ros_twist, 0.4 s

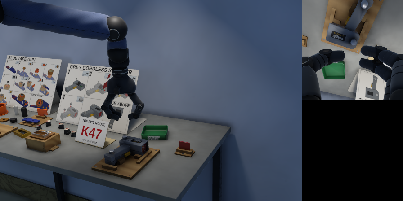R 600 -677 971, 0 0 -100, 37 93 0, 31, tips 0 -28 159, 15 25 160, -15 26 160. Camera -708 -585 1520, 93 -14 -34, -17 -98 -5

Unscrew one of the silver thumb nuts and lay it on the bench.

twist: {linear: {x: -0.005, y: 0.008, z: -0.064}, angular: {x: 0.01, y: 0.00, z: -1.31}}
gripper: {position: 0.031}
thumb: {thumb_x: 0.000, thumb_y: 0.000, thumb_z: 0.000}
index: {index_x: 0.000, index_y: 0.000, index_z: 0.000}
middle: {middle_x: 0.000, middle_y: 0.000, middle_z: 0.000}
